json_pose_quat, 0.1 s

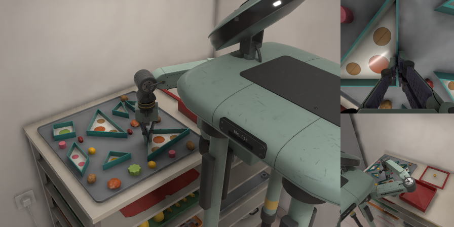R 566 48 29, 0 0 -100, 57 82 0, 3. Base. Camera -371 615 868, 68 -49 -55, -59 -81 -1
{"arm": {"position": [0.566, 0.048, 0.029], "rotation": [0.000, 0.297, 0.955, -0.001], "gripper": 0.003}, "base": [0.000, 0.000, 0.000]}

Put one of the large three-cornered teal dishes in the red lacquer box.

{"arm": {"position": [0.566, 0.048, 0.039], "gripper": 0.000}}
